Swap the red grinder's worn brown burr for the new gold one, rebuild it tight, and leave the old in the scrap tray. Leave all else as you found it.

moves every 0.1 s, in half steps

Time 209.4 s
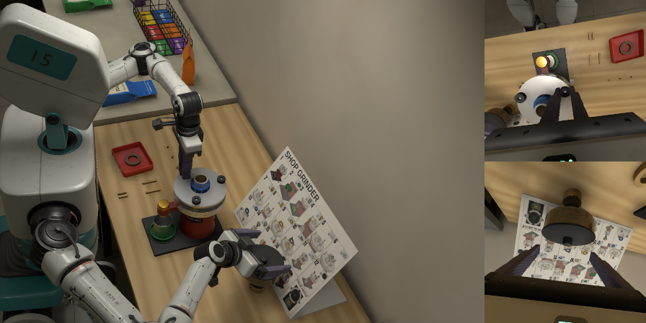C544 R563823495569553549442500581128e489775393 L496812552500600500473500596023e458756616

L499504498500616500500
L499504498498600501500
L497504499500578500511
L497504499500546500500
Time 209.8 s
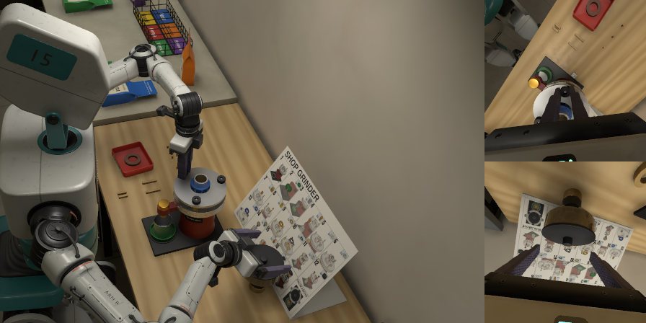C544 R563823495569553549442500581128e489775393 L496812552500600500538500592023e459758616

L497504499499520503500
hold
hold
hold
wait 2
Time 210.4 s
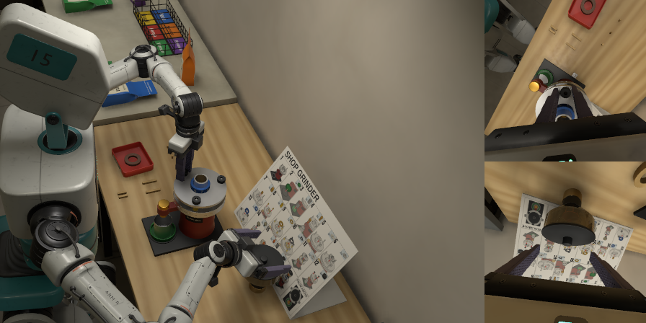C544 R563823495569553549442500581128e489775393 L495812552499600500543501590034e459758616

L500500500500450500500
L500500500502402499500e498488501
L500500500502386499500
L500498500500384500500
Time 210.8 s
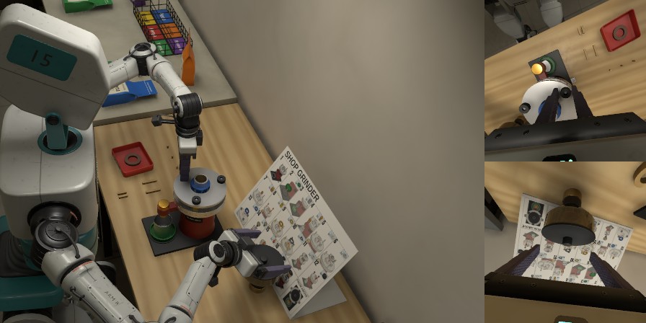C544 R563823495569553549442500581128e489775393 L495812552500600500475500597034e459756616

L500500500500384500500
L501500502500384500500e496488502
L500500500500384500500
L500500500500384500500
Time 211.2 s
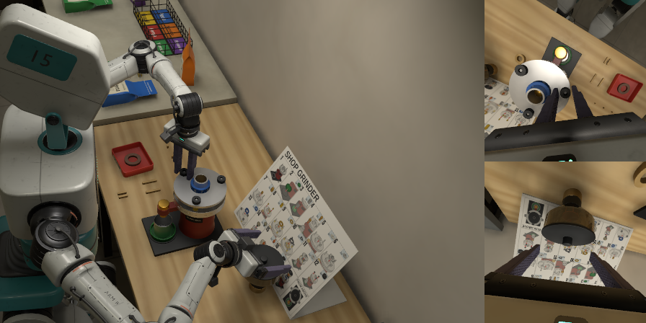C544 R563823495569553549442500581128e489775393 L495812552500600500409500541034e458755616

L500500500500384500500
L500498500500384500500
L500500500500384500500e496486502
L500500500500384500500
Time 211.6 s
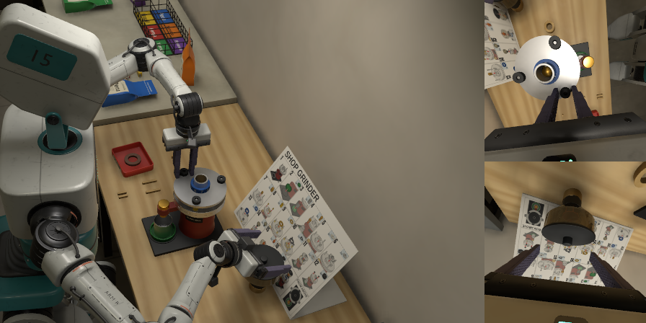C544 R563823495569553549442500581128e489775393 L496812552499600500406499466034e458753616

L500500500500384500500
L500500500500384500500
L500498500500384500500
L500500500500384500500e497486499
